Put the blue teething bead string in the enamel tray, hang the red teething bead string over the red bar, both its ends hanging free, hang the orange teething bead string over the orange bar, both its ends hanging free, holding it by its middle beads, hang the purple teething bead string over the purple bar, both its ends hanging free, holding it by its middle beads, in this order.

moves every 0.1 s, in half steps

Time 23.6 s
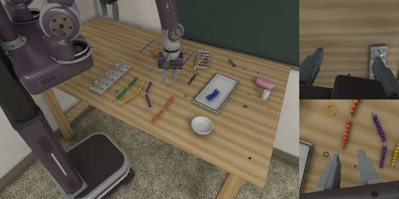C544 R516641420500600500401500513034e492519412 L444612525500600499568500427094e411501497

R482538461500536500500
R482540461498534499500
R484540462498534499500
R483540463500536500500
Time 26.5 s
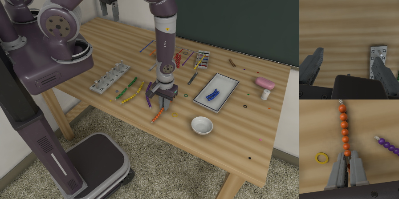C544 R511663406500600500416500555011e498537404 L444612525500600499568500427094e411501498

R498416499500488500500
R497412501502482501500
R495418504501474503500
R493428515499468502500
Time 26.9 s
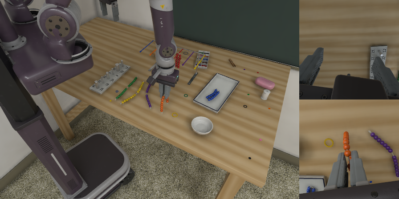C544 R510645406500600501409500542011e491521403 L444612524500600499568500427094e411501498

R489434529500464500500
R480446544500462500500
R474462557499462502500
R472476565501462503500
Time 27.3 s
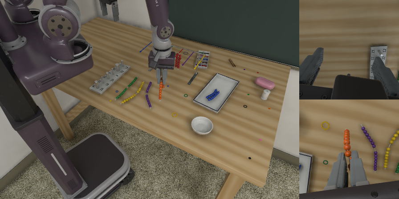C544 R507633415501600499401501516011e483511409 L444612525500600499568500427094e411501498

R472486569502462501500
R472492569502462501500
R472492569502462501500
R472492569502462501500
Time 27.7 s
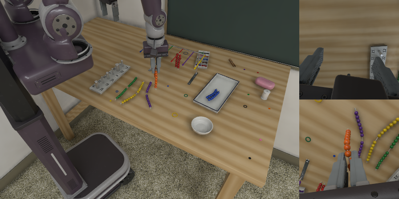C544 R501631431500600499401500487011e478509419 L444612525500600499568500427094e411501498

R470492571502462501500
R470492571502462501500
R470492571502462501500
R473492570502462501500
